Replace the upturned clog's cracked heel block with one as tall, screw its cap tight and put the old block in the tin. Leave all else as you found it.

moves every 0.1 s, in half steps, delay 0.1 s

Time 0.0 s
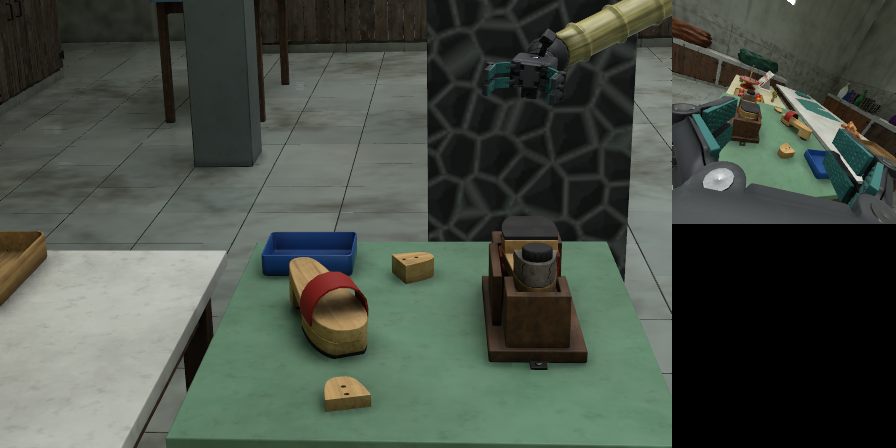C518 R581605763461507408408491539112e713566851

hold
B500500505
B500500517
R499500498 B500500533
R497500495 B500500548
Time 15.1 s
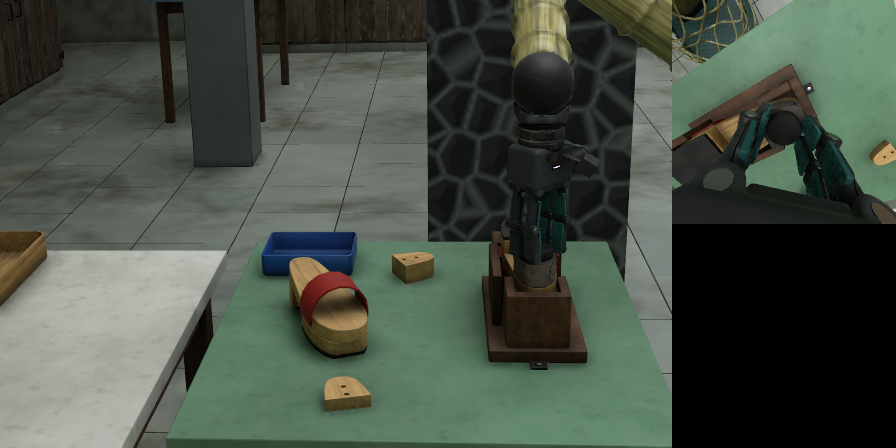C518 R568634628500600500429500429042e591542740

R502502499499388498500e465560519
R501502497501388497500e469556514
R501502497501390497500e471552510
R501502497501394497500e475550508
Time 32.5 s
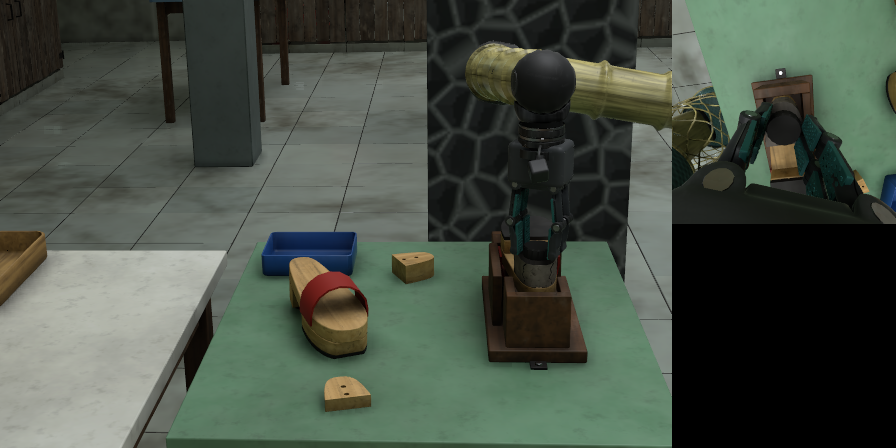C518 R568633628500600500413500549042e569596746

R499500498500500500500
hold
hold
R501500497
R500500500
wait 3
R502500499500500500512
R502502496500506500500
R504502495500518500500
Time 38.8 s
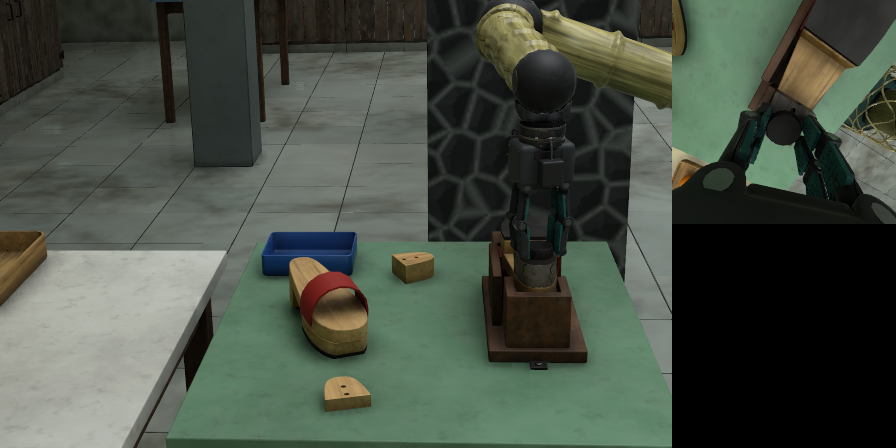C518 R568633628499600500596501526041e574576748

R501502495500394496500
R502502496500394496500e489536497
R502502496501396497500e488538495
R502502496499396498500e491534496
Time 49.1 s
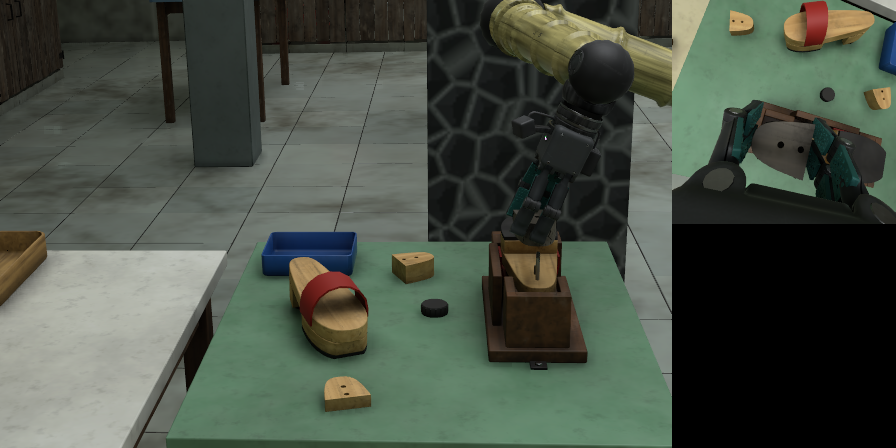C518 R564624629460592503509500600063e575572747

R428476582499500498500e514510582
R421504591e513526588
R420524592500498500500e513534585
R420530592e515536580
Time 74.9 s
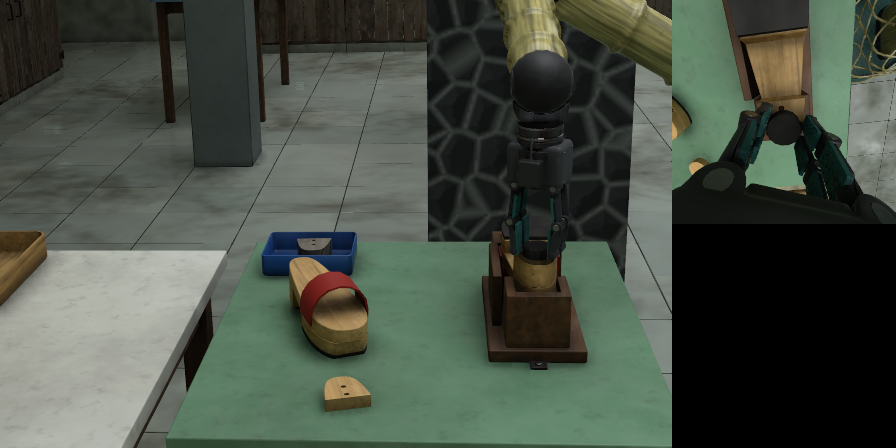C518 R568633628500600500582500443041e585553745

R500500500502612503500e534446480
R500500500502612503500
R500500500502610503500e541440471
R500500500502610503500
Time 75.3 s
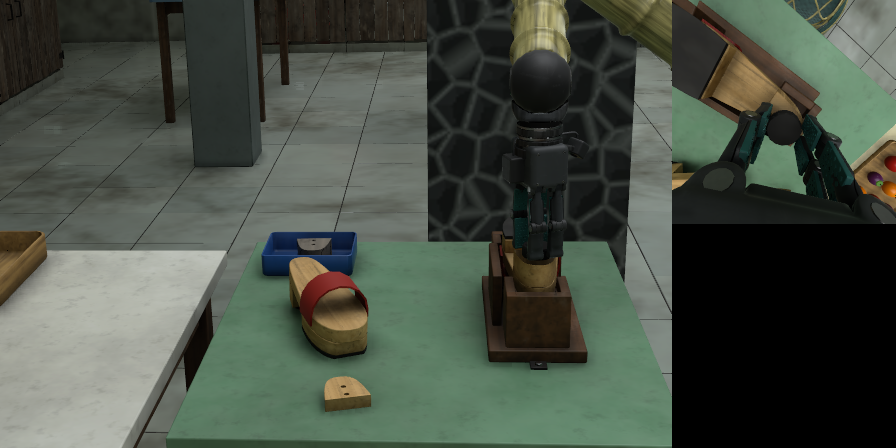C518 R568633628501600499513499401041e592541741

R498498501504610502500e546442461
R500498500504610502500
R500498500504610502500e552444455
R500498500503594501500
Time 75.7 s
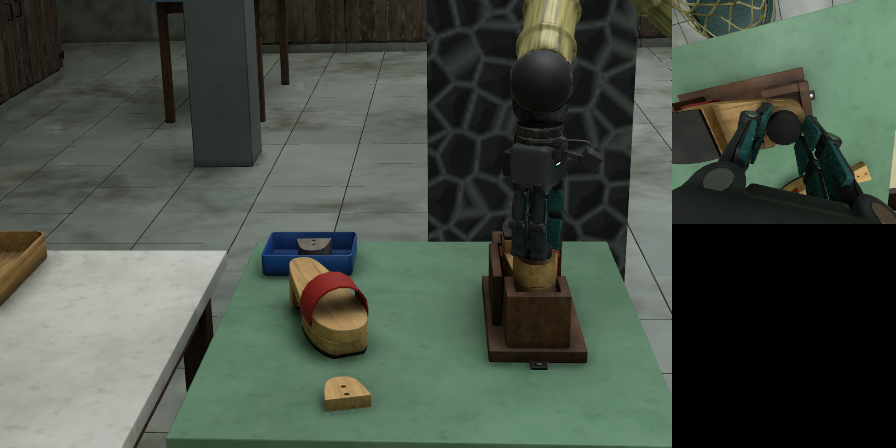C518 R568633628500600500436499423041e602529733

R500498500501552502500
hold
hold
hold
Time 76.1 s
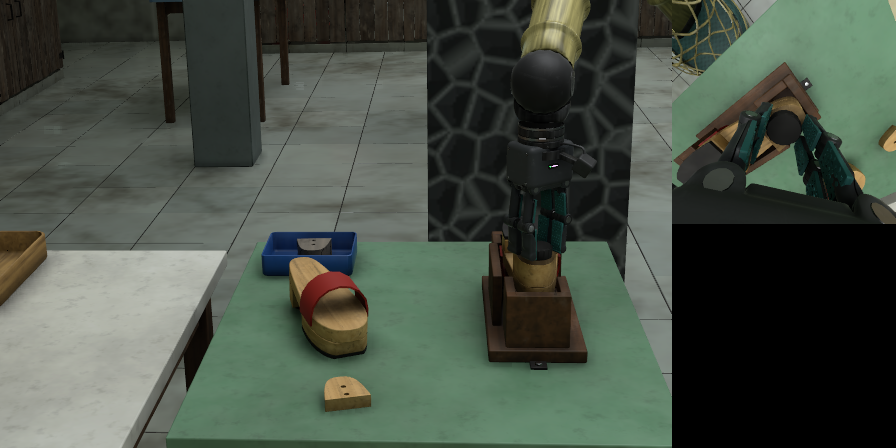C518 R568634628499600500414499449041e608523728

R500498500500494500512
R500498500500482500500
R500498500502448499500e470528525
R500500500502416499500
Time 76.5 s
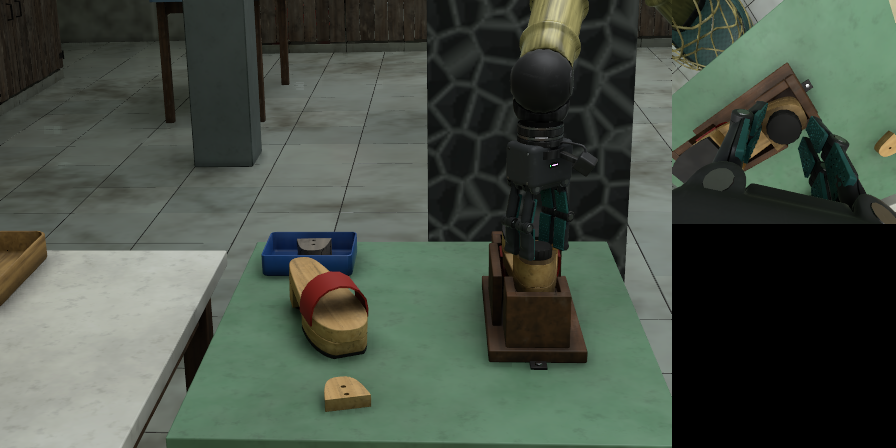C518 R568633628499600500420500440054e607524729

R500504500501400497500e451552539
R502502499501398497500e451556539
R502500499499398498500
R499500498499398498500e459552529
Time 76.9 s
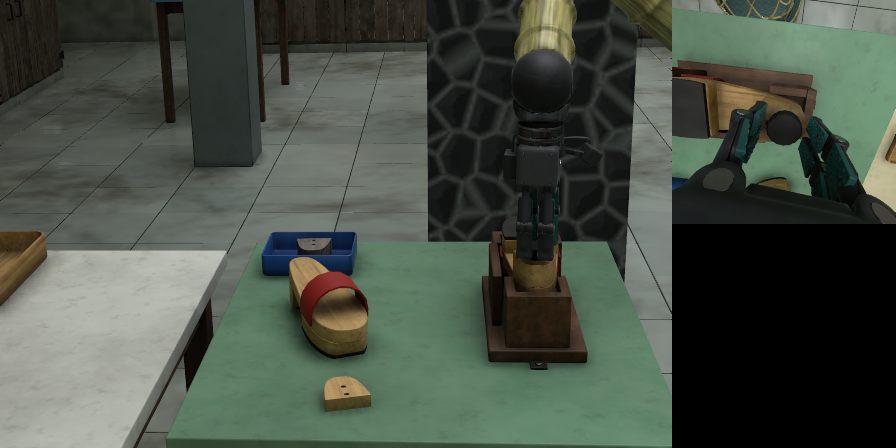C518 R568633628500600500482500402054e597534736

R502502499502398499500e459556525
R500502500502398499500
R502502499501396497500e467552519
R502500499499398498500
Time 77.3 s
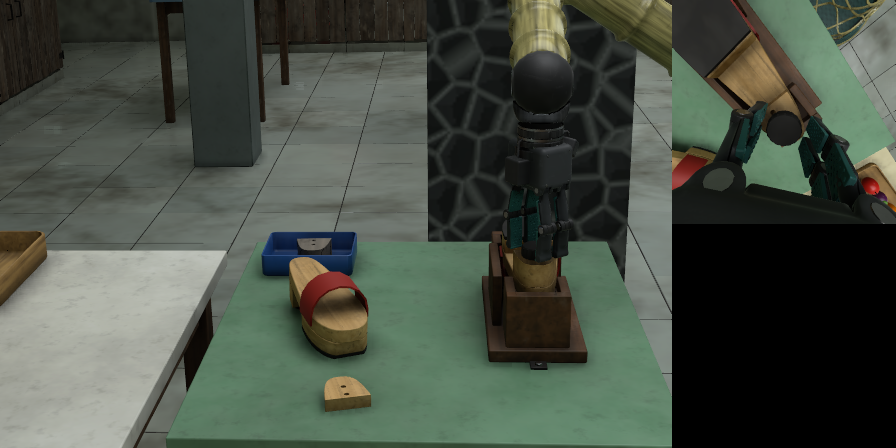C518 R568633628500600500556501417054e589545742

R499502498499398498500e471550515
R501500497501398497500e472550512
R502502499502398499500e475548508
R502500499500398500500e477546509
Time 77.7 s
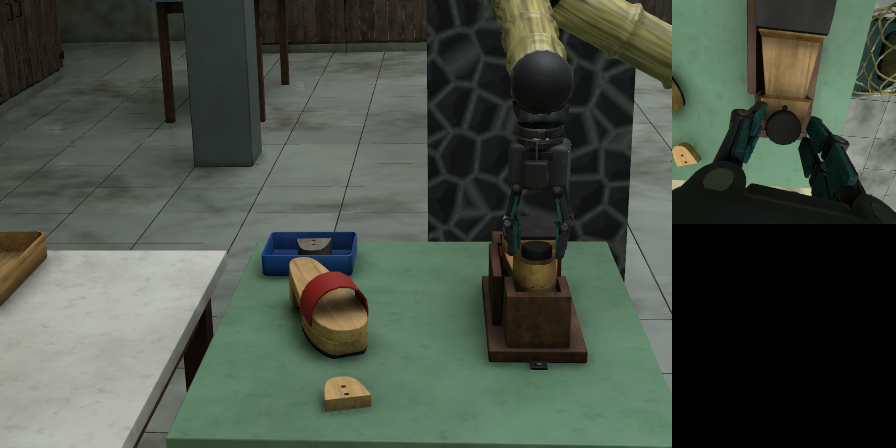C518 R568633628500600500598500480054e583556745

R502500499499398498500
R500500500501396497500e480542505
R500502500502398499500e480544505
R501502497499398498500
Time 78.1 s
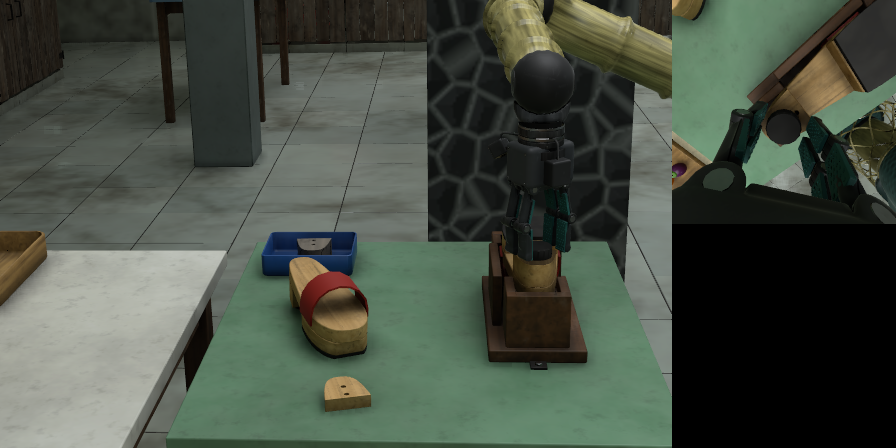C518 R568633628500600500584500554054e578566747

R502500499499398498500e485540502
R502500499502398499500e484542500
R500502500502398499500
R501500497501396497500e488534500
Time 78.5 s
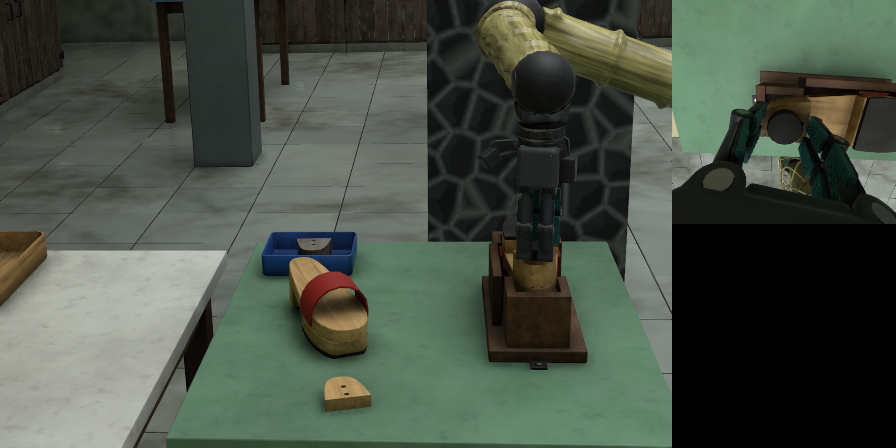C518 R568633628500600500523500597054e575574748

R502498499499396498500e487540501
R500502500499398498500
R500502500501398497500e490532499
R502500499502404499500e491532496
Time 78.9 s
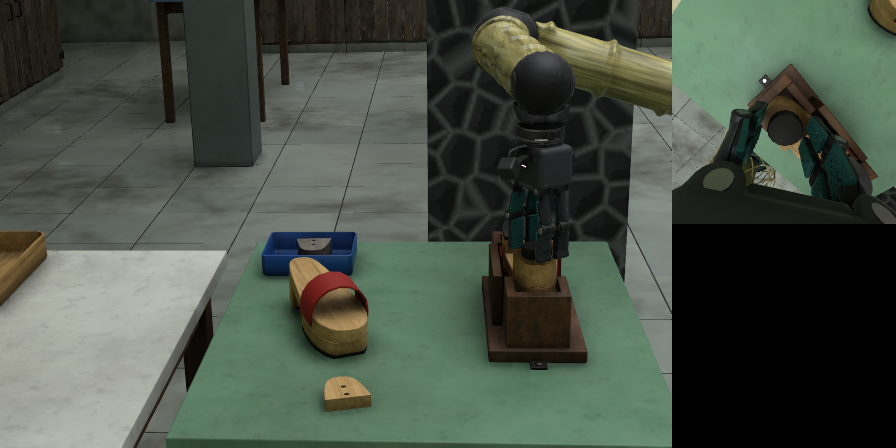C518 R568633628500600500448500585054e572582748

R500500500500440500500
hold
R502500499500498500500
hold
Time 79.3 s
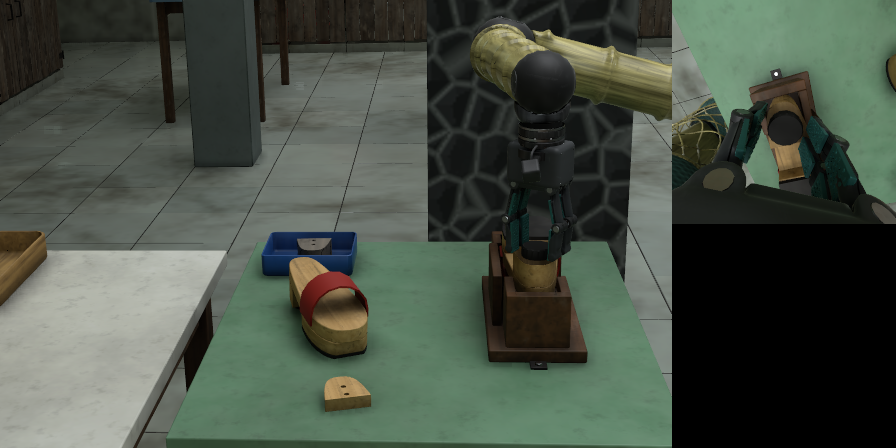C518 R568633628500600500421500561054e571586748

R499500498500502500479
R498498501500506500500
R499500503500516500500
R501500502500552500500e504488502
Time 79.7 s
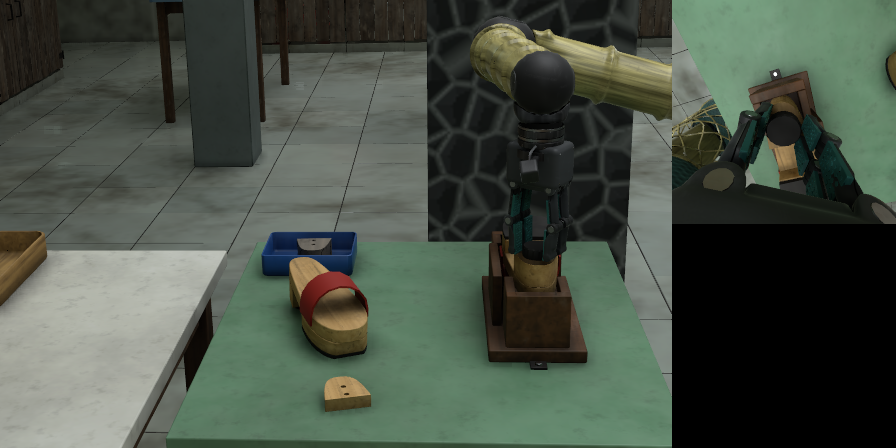C518 R567633628500600500423500564041e571585747

R501500502501586502500e505478501
R500500500501602502500e510466501
R500500500501606502500e512464500
R500500500502606503500e512464500
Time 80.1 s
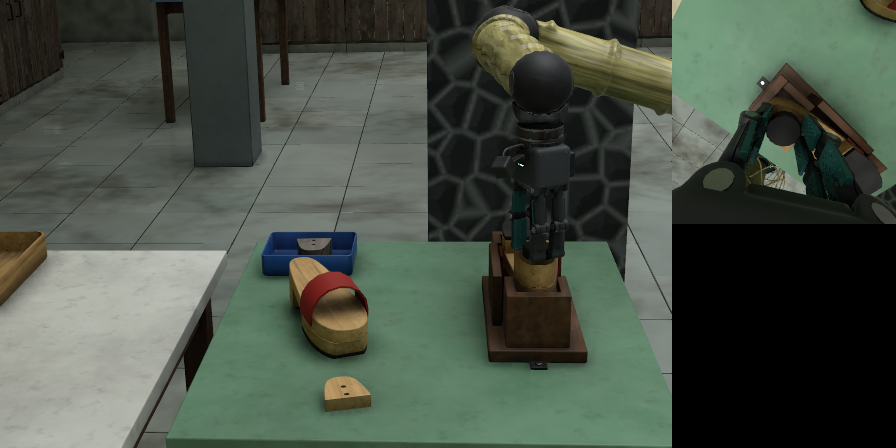C518 R567633628501600500476501597041e573581748

R500500500502606503500e512462497
R500500500502606503500e514460496
R500500500501606502500
R498500501501604502500e516458495
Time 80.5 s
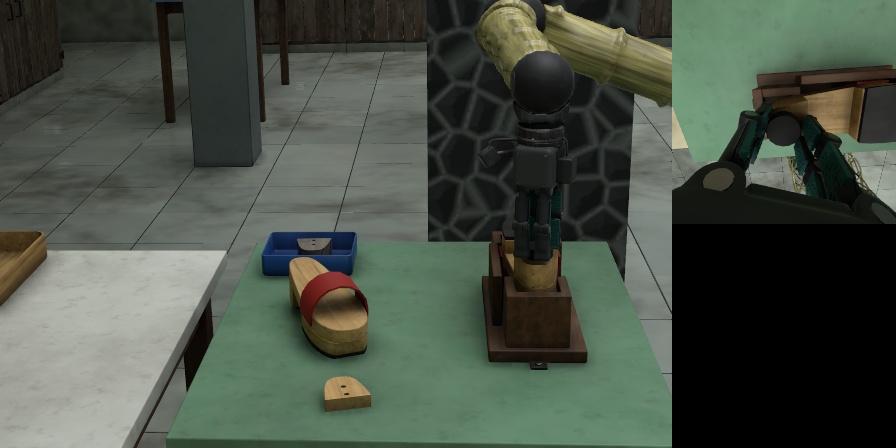C518 R568633628500600500553501585041e575573748

R498500501501604502500e515462494
R500500500501606502500e516460493
R500500500501606502500
R500500500501606502500e521456492
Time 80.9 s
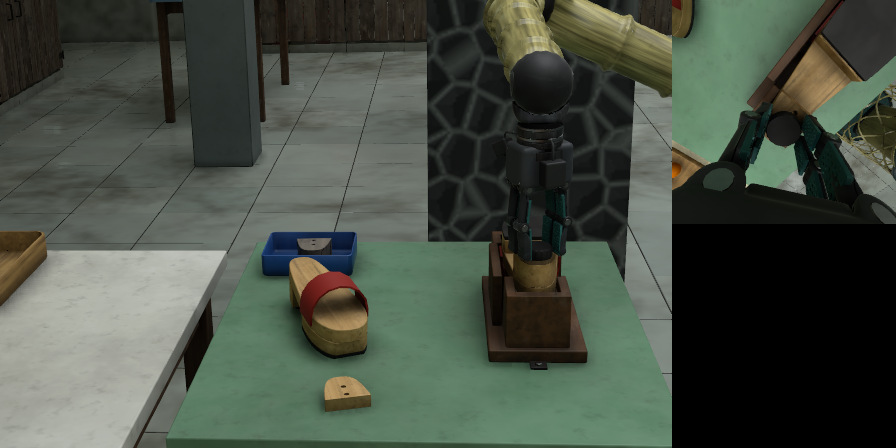C518 R568633628500600500597500522041e579564747

R500500500501606502500
R498500501499606503500e526454489
R498500501502608503500e527452486
R498500501502610503500e529450483
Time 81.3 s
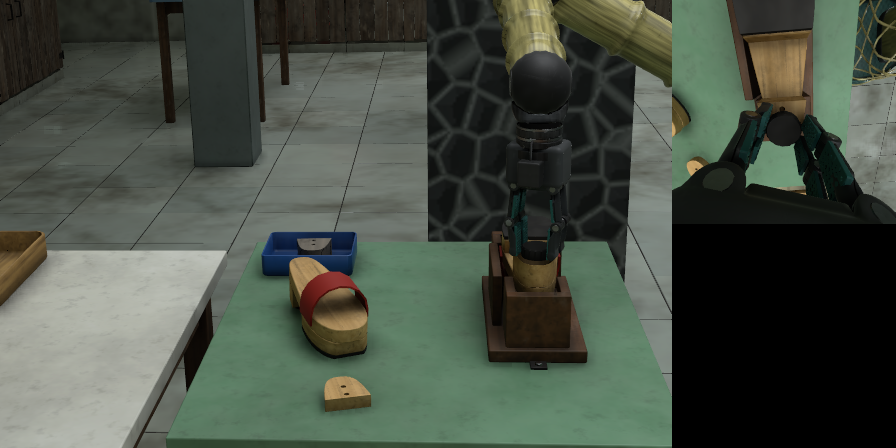C518 R568633628501600500584499446041e584554745

R498498501502610503500
R500498500502610503500e537442476
R500498500502610503500e537444473
R500498500502612503500e540442469
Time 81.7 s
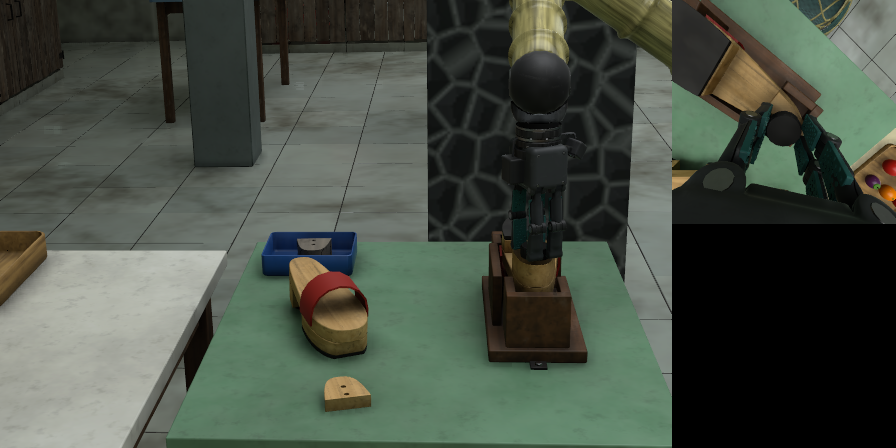C518 R567634628500600499517499401041e591543742

R500498500502612503500
R501498502504610502500e549440461
R501496502503610501500
R499496503501610502500e554444454
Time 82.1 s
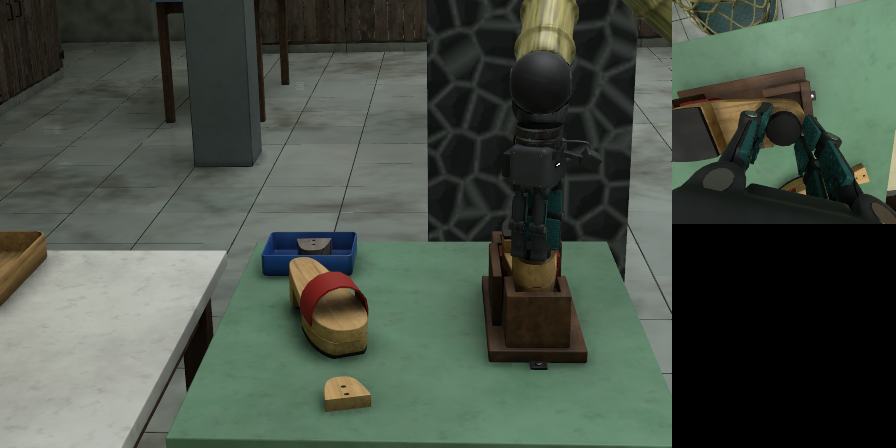C518 R568634628500600500438500422041e600531735

R501496502501612502500e555446451
R501496502501594502500
R499498503503550501500
R501498502
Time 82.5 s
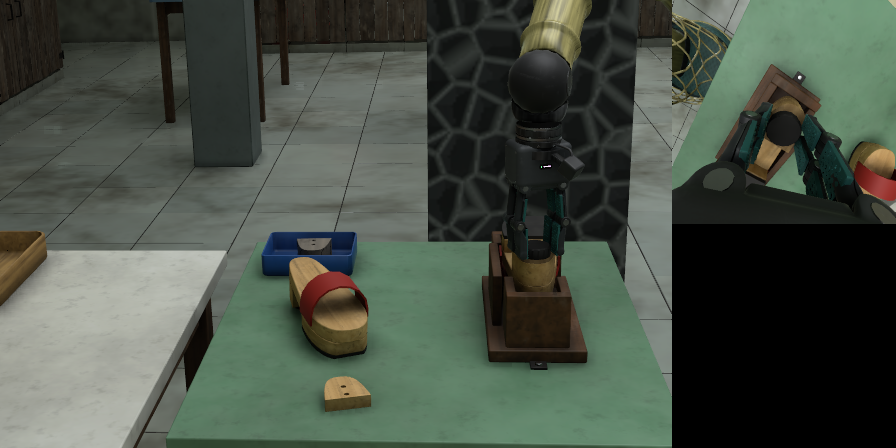C518 R568634628500600499402500483041e611520725

hold
hold
R500500500500500500500
hold
hold
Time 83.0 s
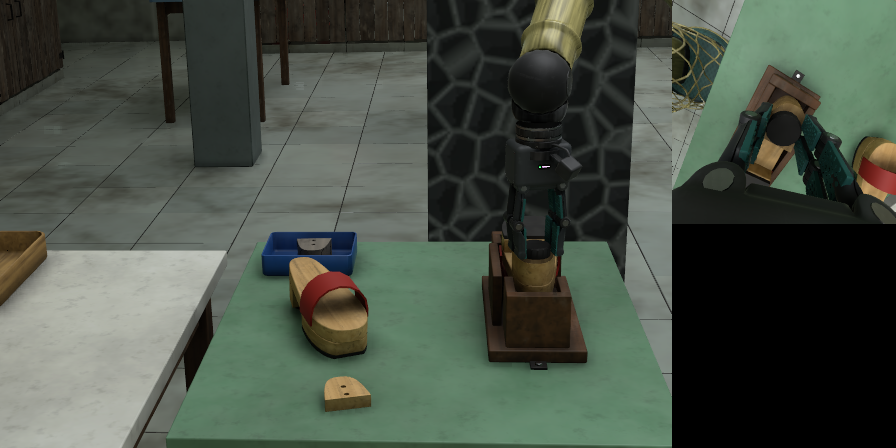C518 R567634628500600500401500485041e612519724

hold
R500500500500500500500
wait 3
R501498502500494500513
R501496502501480502500
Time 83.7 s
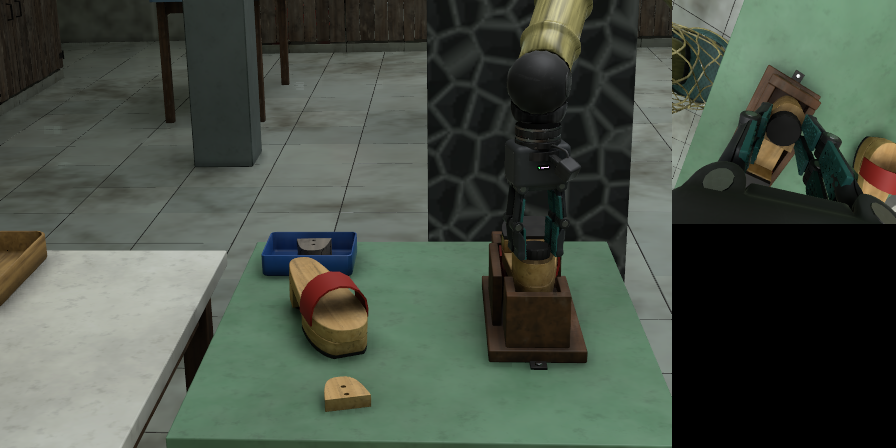C518 R567634628500600500401500486041e612519724

R501498502500444500500e474522527
R500500500500410500500e450544546
R498502501499394498500
R500502500501392497500e447556543
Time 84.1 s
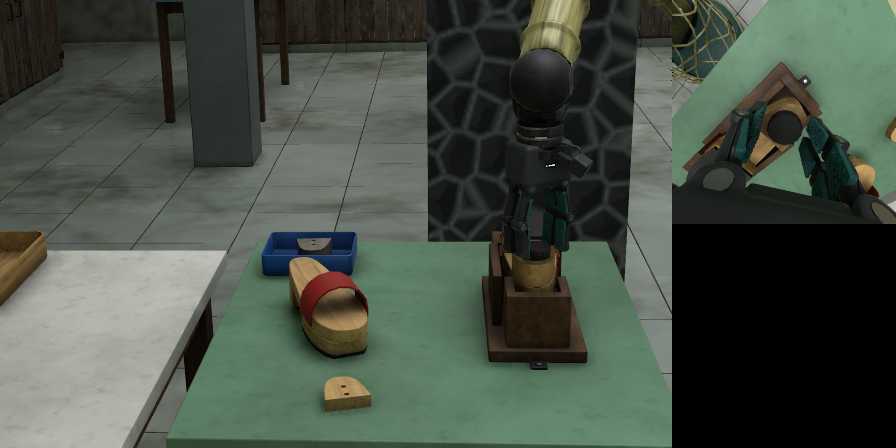C518 R567633628499600500414500449054e607524729

R503500498502392499500e448558538
R501502497502392499500
R500502500501390497500e456556531
R502500499501390497500
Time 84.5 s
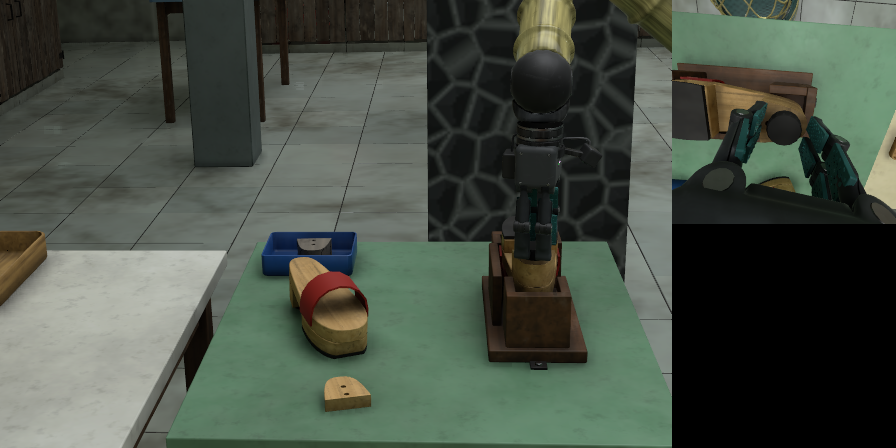C518 R567633628499600500479500402054e596536737

R500500500499392498500e461556525
R501500497499392498500e462558522
R502502499501390497500e466556518
R502502499501390497500e470552513
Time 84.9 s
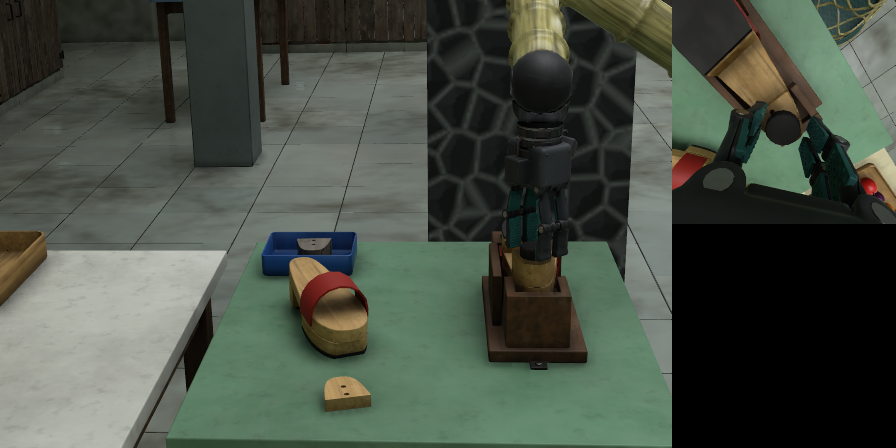C518 R567633628500600500558500418054e587548743

R502502499499392498500e472550512
R499500498500392500500e474550511
R500500500502392499500
R502502499501392497500e478546506
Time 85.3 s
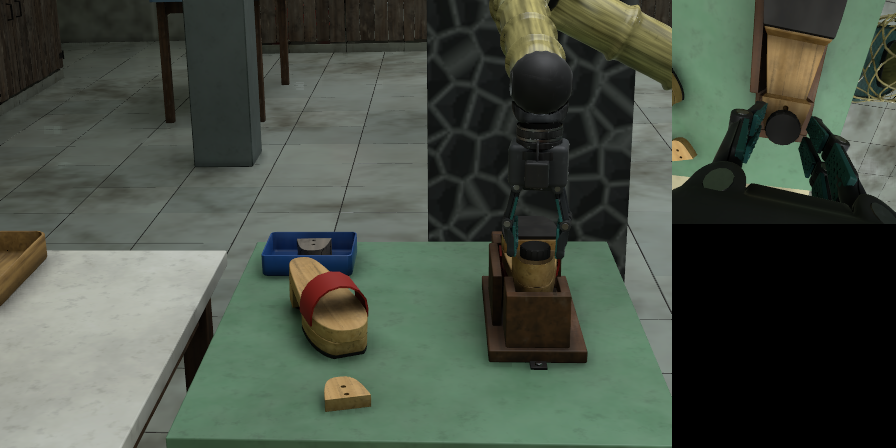C518 R567633628499600500599500487054e581559746

R502500499499392498500e478548506
R500502500499394498500e480546505
R502500499501396497500e484540500
R501500497502396499500e486538499
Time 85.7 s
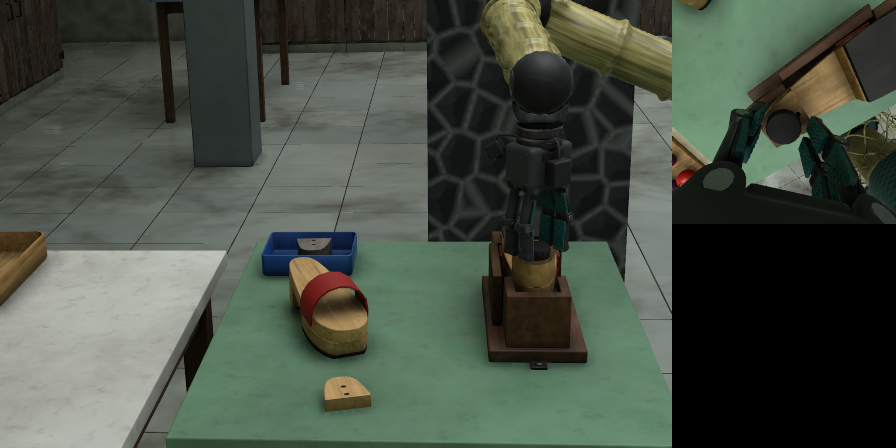C518 R567633628500600500578500563054e577569748

R502500499500396500500e487538501
R502500499499398498500
R502500499501396497500e487534498
R500502500502396499500e486538497
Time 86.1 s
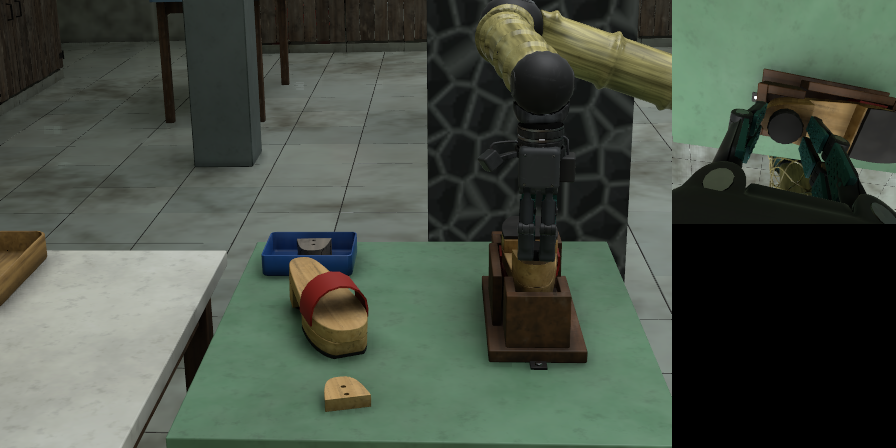C518 R567633628500600500511500599054e574577748

R499502498499396498500e488536500
R500500500499396498500e490534499
R502498499500420500500
R502500499502462499500
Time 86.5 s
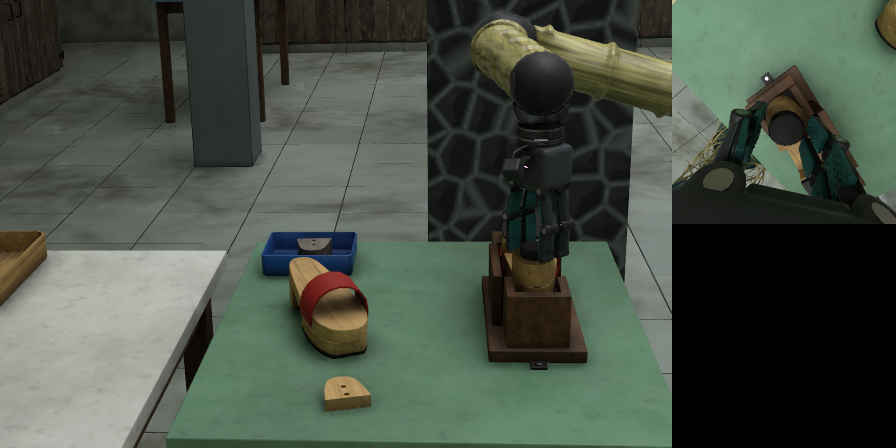C518 R567633628500600500438500578054e572584748

hold
R500500500500500500500
hold
R500500500500504500478
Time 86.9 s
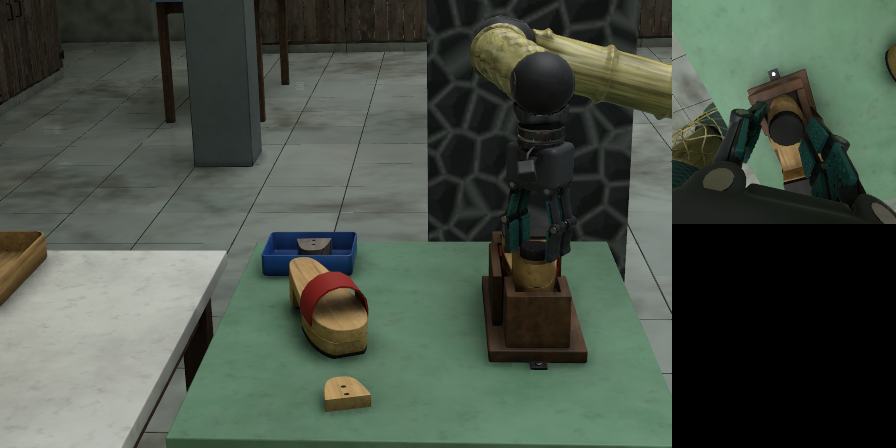C518 R567633628500600500425499566054e571585748

R498500501500508500500
R497500502500532500500e502496503
R498500501500570500500e504488502
R498500501499598503500
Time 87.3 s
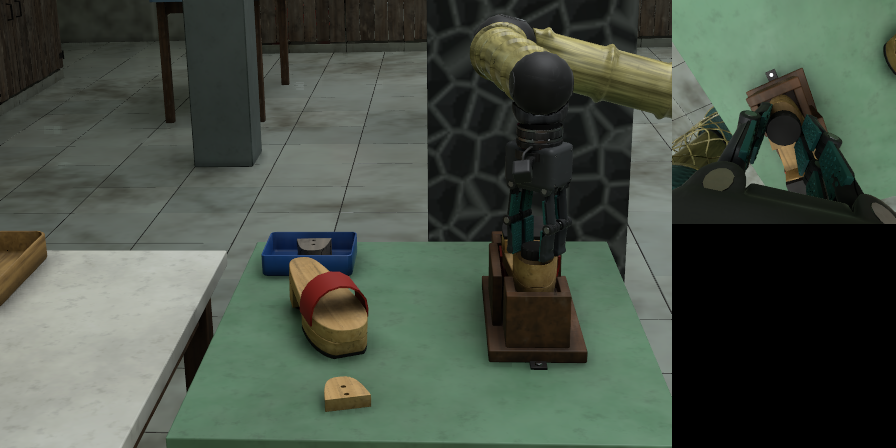C518 R567633628500600500433500574042e572585748

R500500500499606503500e511466503
R500500500501606502500e510470501
R498500501501604502500e512466500
R498500501499606503500e513462499
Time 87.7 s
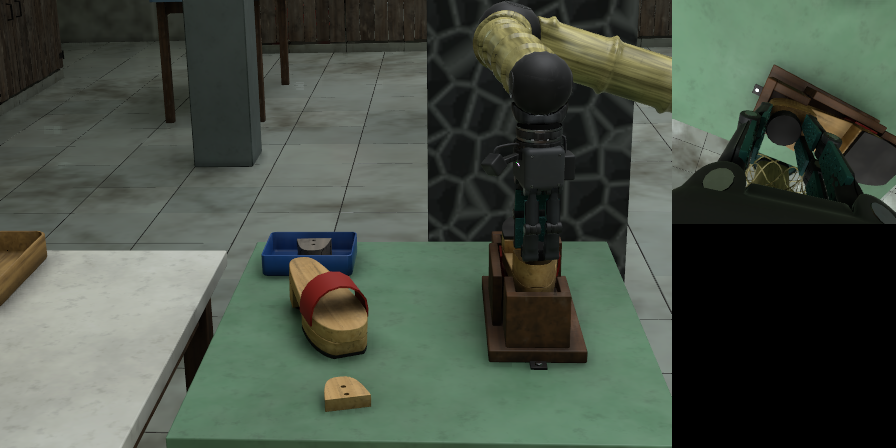C518 R567633628500600500503500600042e574578748

R501500502501606502500e513462499
R501500502501606502500e515460498
R501500502502604503500e517458497
R501500502502604503500e518458494
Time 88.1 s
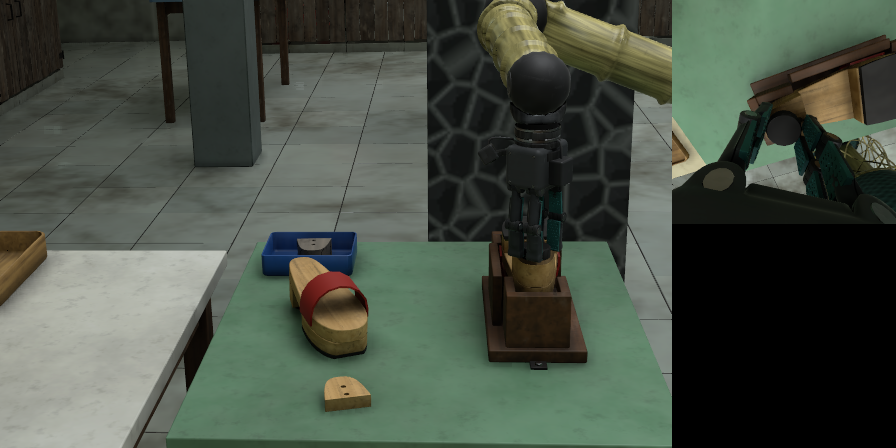C518 R567634628501600500573500568042e576570748

R500500500500606504500
R500500500500606504500e521454492
R498500501502606503500
R498500501502606503500e525452487
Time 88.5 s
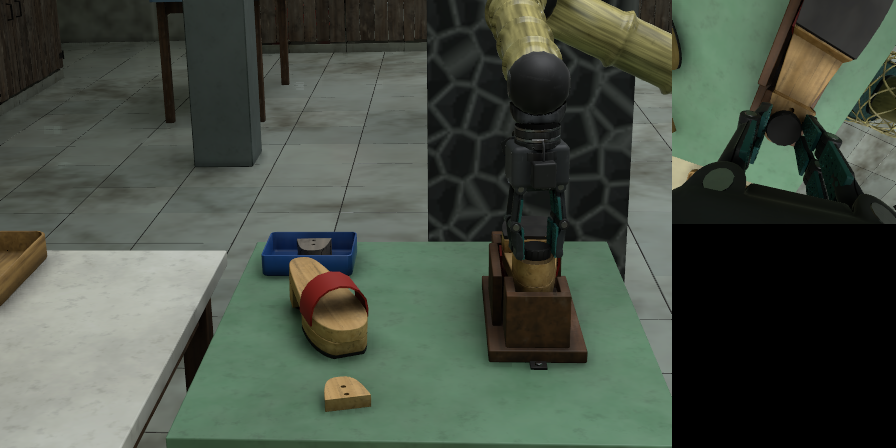C518 R567634628500600500600500496042e580561747

R498500501502608503500
R498500501503608505500e529446483
R498498501505610504500
R498498501504612502500e536442474
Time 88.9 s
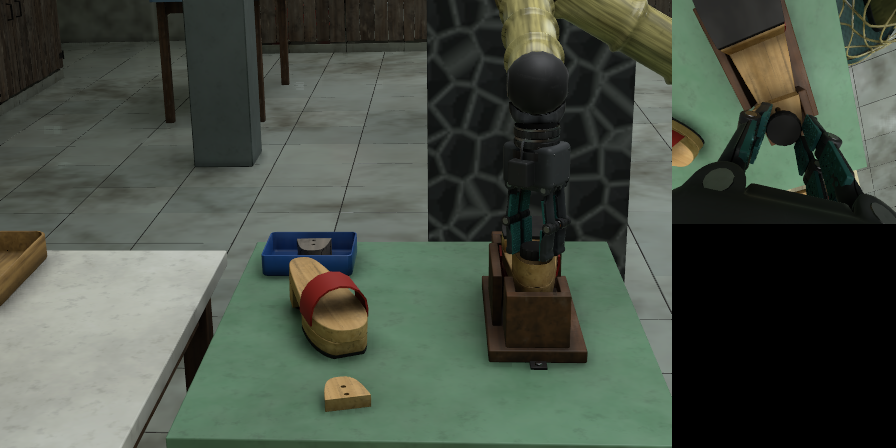C518 R567634628501600499566499425042e586551745

R498498501505610504500e537442473
R499498503505610504500
R499498503504610502500e546438463
R499498503504610502500e545444462
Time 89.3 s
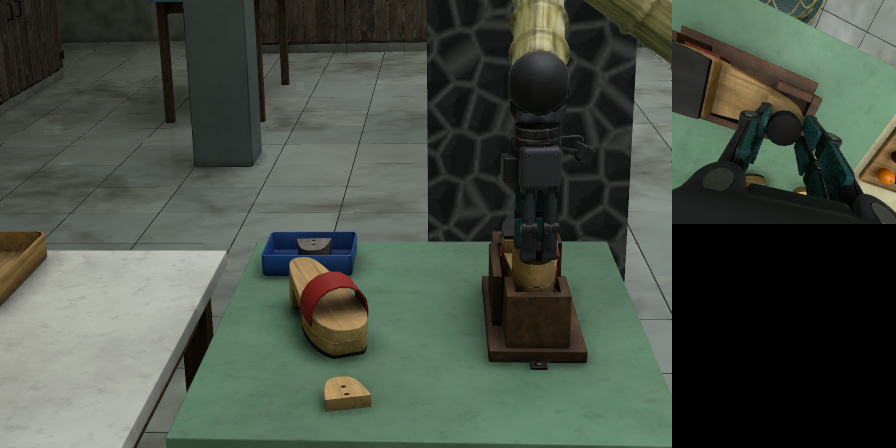C518 R567634628500600498489498401042e594539740

R498496504503612501500
R498496504503612501500e553442452
R499496503504610502500e554444449
R499496503504606502500
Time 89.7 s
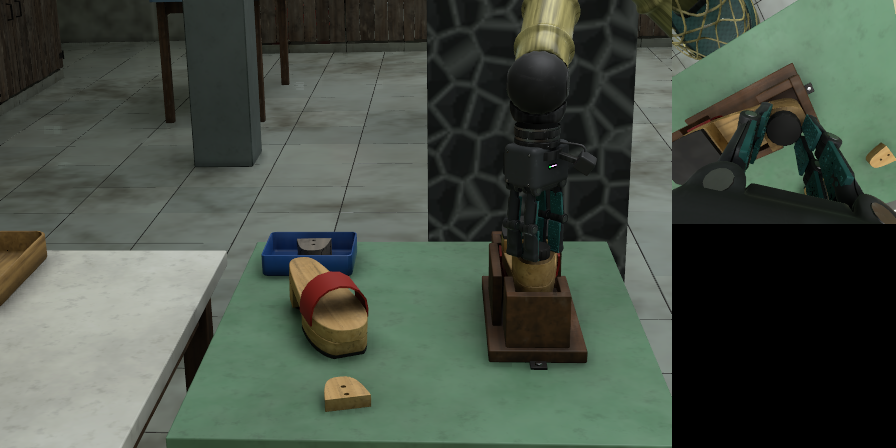C518 R567634628500600499419499442042e604527732

R498496504503574501500e544462460
R498496504504530502500
hold
R498498504501500502500
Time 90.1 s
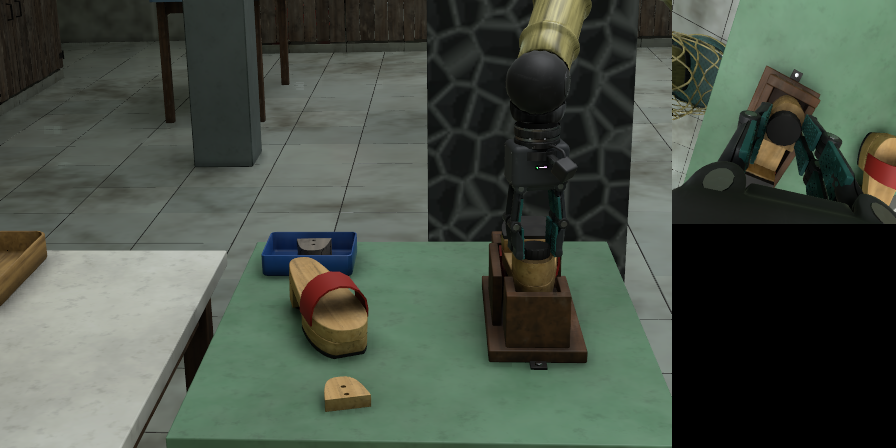C518 R567634628501600500400500491042e612520724

hold
R500500500500500500500
hold
hold
hold
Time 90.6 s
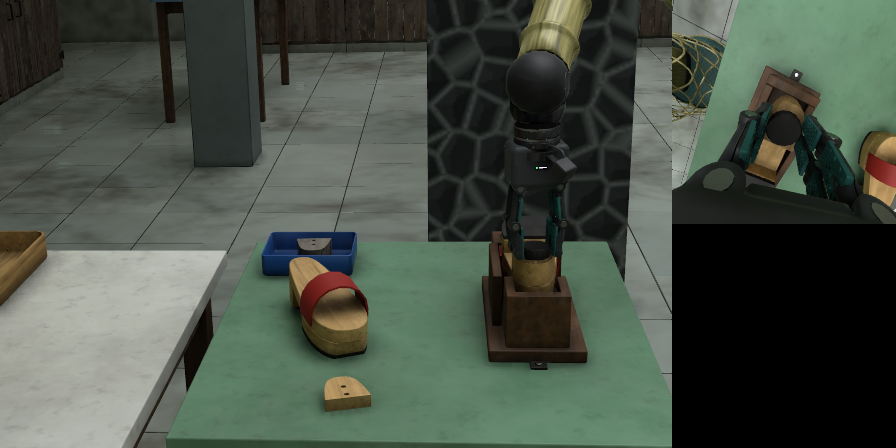C518 R567634628501600500400501492042e612520724

R500500500500500500500
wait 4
R499498503500494500512
R499498503501480502500
R499498503501444502500e474522527
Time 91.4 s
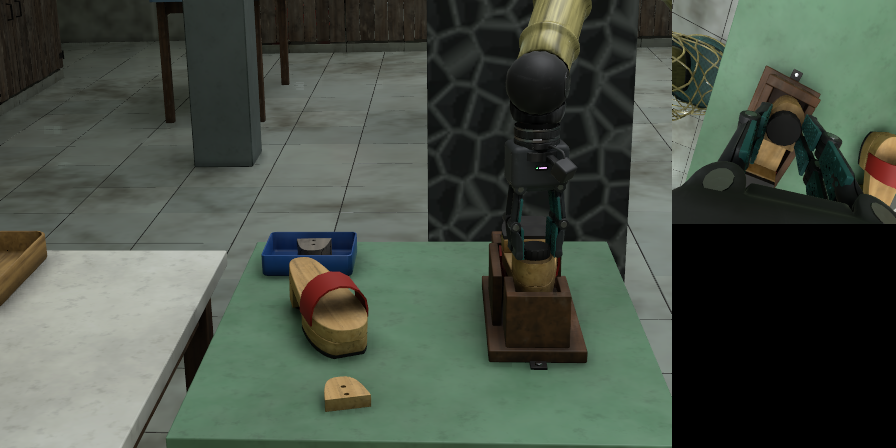C518 R567634628501600500400501491043e612520724

R500500500500408500500
R500502500501392497500e444554550
R500500500501390497500
R501500497499390498500e447558541
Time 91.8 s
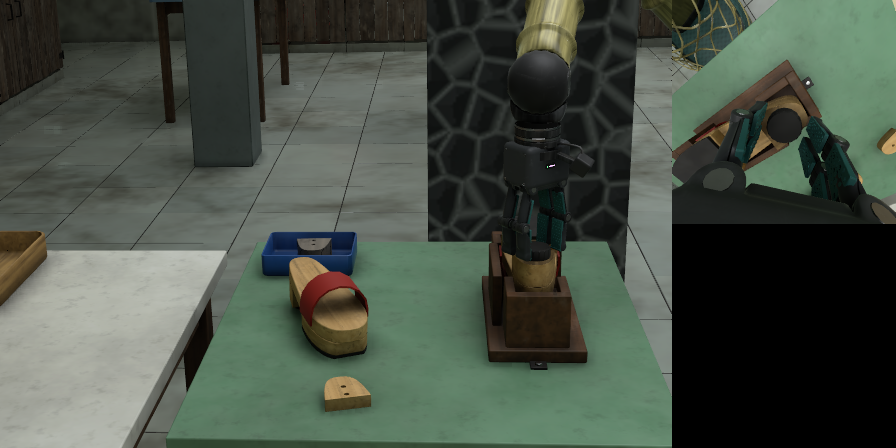C518 R567634629500600500423500437054e604527732

R501500497499390498500e452560536
R500502500501390497500e456560531
R500502500502390499500e460556526
R502500499500390500500e462554522
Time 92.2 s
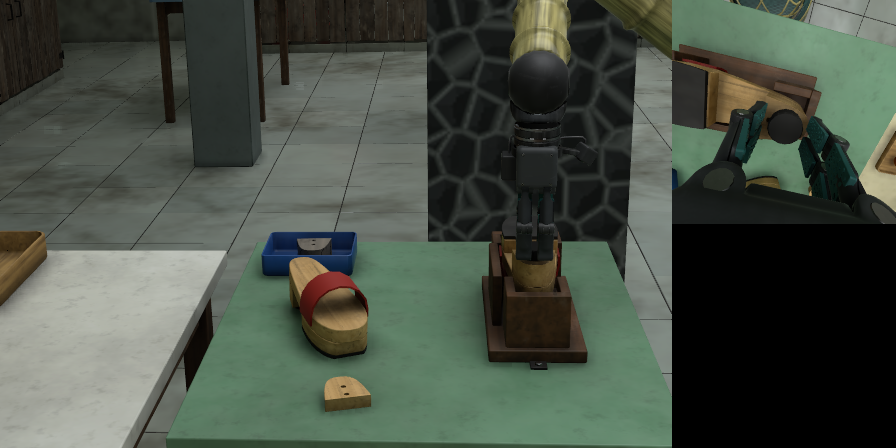C518 R567634629500600500494500400054e593540740

R502502499501390497500e466554520
R502502499501390497500e468554517
R501502497501390497500e470552516
R502500499499392498500e472550512
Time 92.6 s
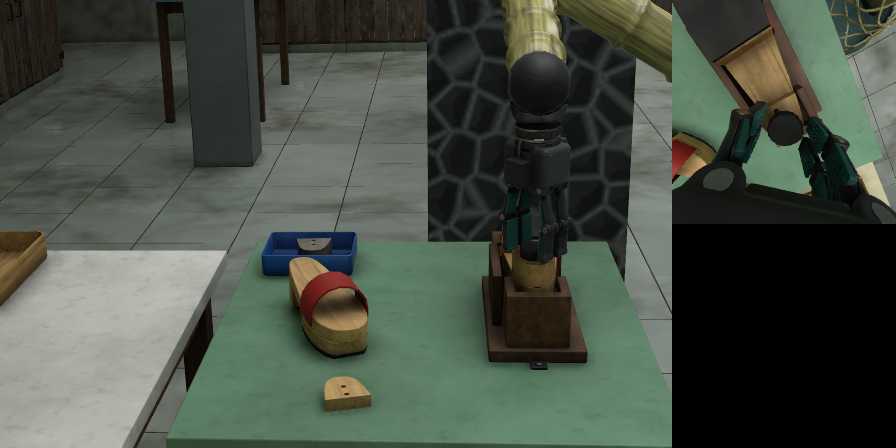C518 R567634629500600500570500429054e586552745

R502500499499394498500e477546512
R500500500500394500500e479544508
R500500500502394499500e478546506
R501502497501394497500
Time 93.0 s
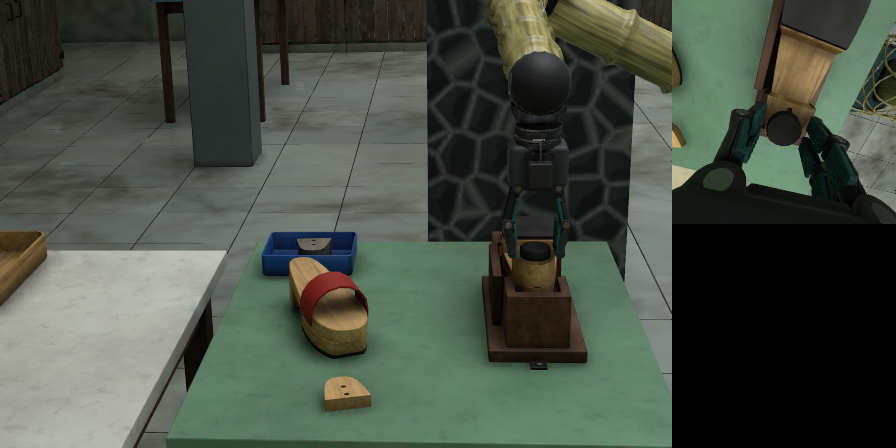C518 R567634629500600500600500501054e580562747

R501502497501396497500e481542504
R502500499499396498500
R500500500499396498500e485540502
R502500499500394500500e485540502
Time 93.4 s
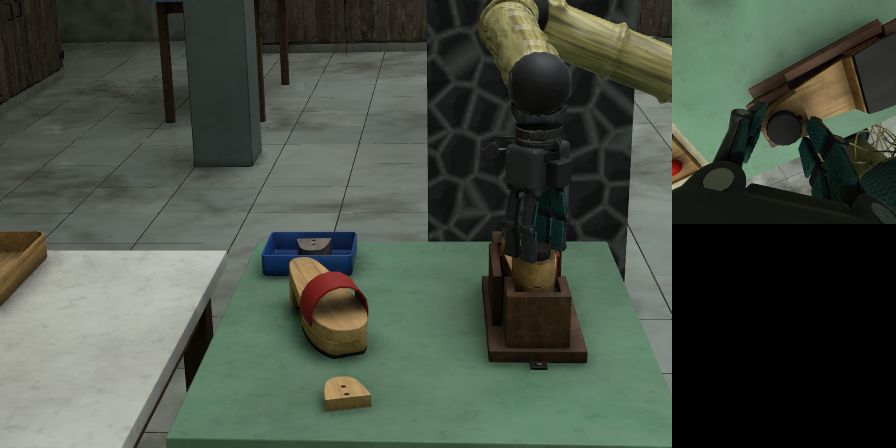C518 R567634628500600500569500572054e576571748

R502502499500394500500e486540499
R502500499501396497500e488536500
R500500500501396497500e489534497
R499500498499394498500e490532499
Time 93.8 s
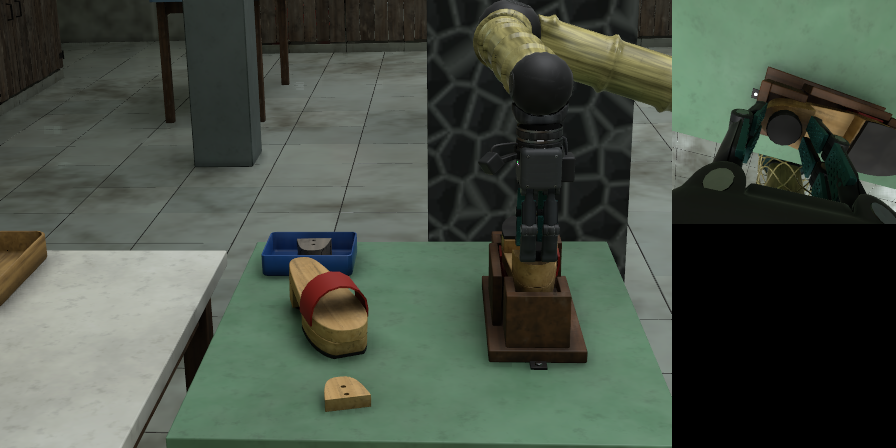C518 R567634629500600500497500600054e573579748

R500500500500394500500e490532499
R502500499500412500500
R502500499502452499500
hold
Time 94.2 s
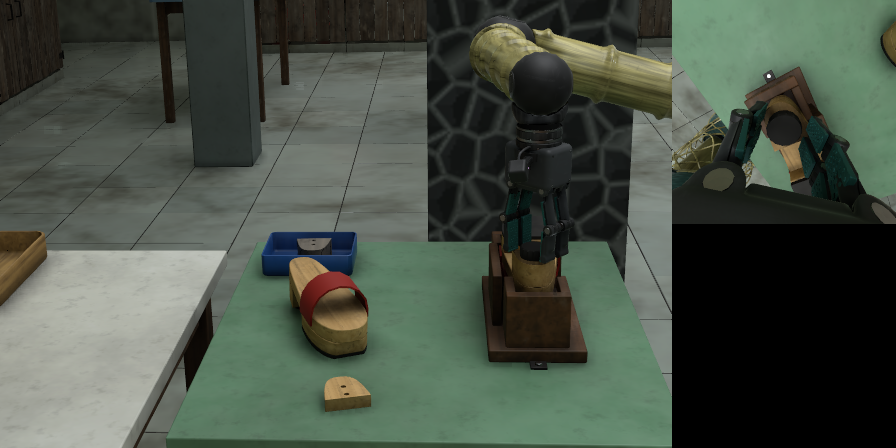C518 R567634629499600500430500571054e571586748

hold
hold
R500500500500506500478
R498500501500518500500e499504503
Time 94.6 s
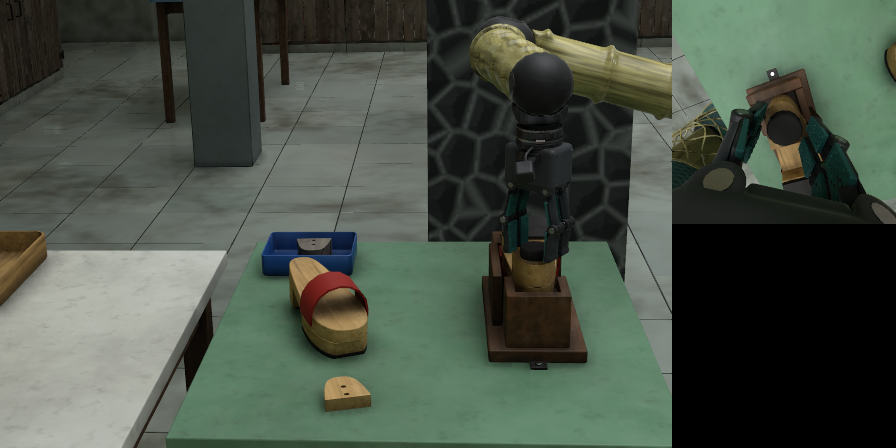C518 R567634629500600501426499567054e571585748

R498500501498552501500
R500500500499586503500e508476505
R500500500501602502500e509470499
R500500500501606502500e510468501
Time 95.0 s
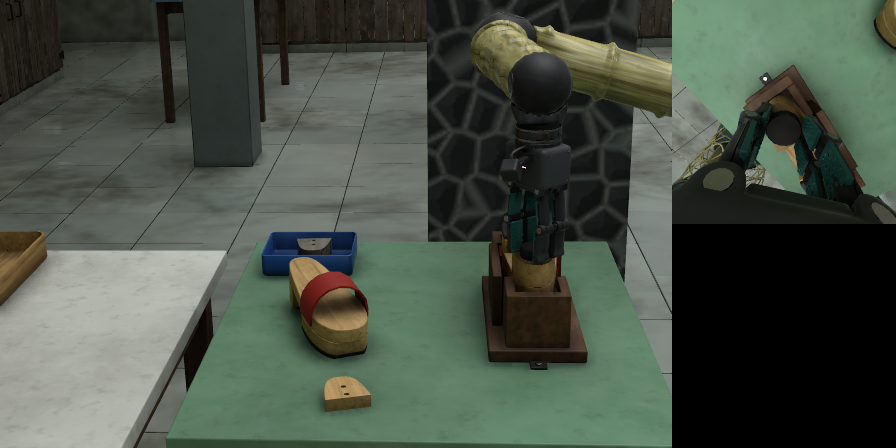C518 R567634629500600500455500589042e572583748

R500500500501606502500
R501500502502606503500e513462499
R501500502502606503500
R498500501501606502500e514462496
